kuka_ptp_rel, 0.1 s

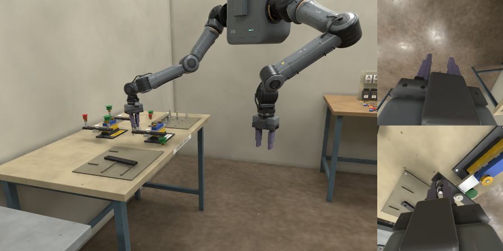R joints 36 -2 17 43 42 -73 36, 572 -345 108, 0 1 -100, -100 -1 0, 17. L joints 38 69 -80 108 -54 -27 135, 301 371 137, 0 0 -100, 30 -96 0, 41. Torso joints 704. Base. Camera 1145 1121 544, -52 -81 -28, -84 54 -3

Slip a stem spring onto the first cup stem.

R: PTP_REL {A1 0.17, A2 0.03, A3 0.35, A4 -0.61, A5 -0.45, A6 0.52, A7 0.26}
R: GRIP(6.9)
